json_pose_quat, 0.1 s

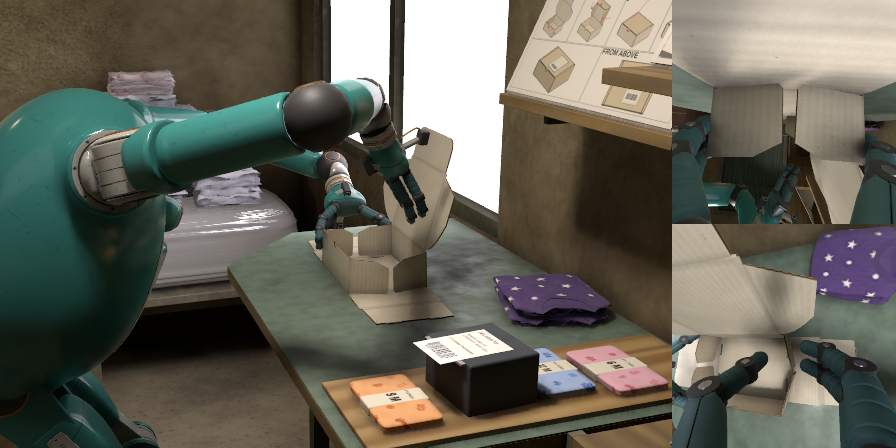R 578 -151 168, 45 17 -88, 2 -98 -18, 34, tips 0 -26 145, 12 25 147, -12 25 147. L 558 65 50, -6 -89 -45, 100 -7 0, 126, tips 0 87 137, 12 -80 142, -12 -83 141. Base. Camera -38 -1553 571, 31 91 -27, 95 -32 0
{"right": {"position": [0.578, -0.151, 0.168], "rotation": [0.090, -0.968, 0.012, -0.232], "gripper": 0.034, "thumb": [0.000, -0.026, 0.145], "index": [0.012, 0.025, 0.147], "middle": [-0.012, 0.025, 0.147]}, "left": {"position": [0.558, 0.065, 0.050], "rotation": [0.359, 0.622, 0.580, -0.383], "gripper": 0.126, "thumb": [0.000, 0.087, 0.137], "index": [0.012, -0.080, 0.142], "middle": [-0.012, -0.083, 0.141]}, "base": [0.000, 0.000, 0.000]}

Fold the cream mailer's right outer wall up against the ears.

{"right": {"position": [0.555, -0.203, 0.155], "rotation": [0.161, -0.972, 0.013, -0.170], "middle": [-0.012, 0.026, 0.147]}, "left": {"position": [0.557, 0.065, 0.049], "rotation": [0.360, 0.623, 0.579, -0.383], "thumb": [0.000, 0.080, 0.141], "index": [0.012, -0.068, 0.147], "middle": [-0.012, -0.081, 0.142]}}
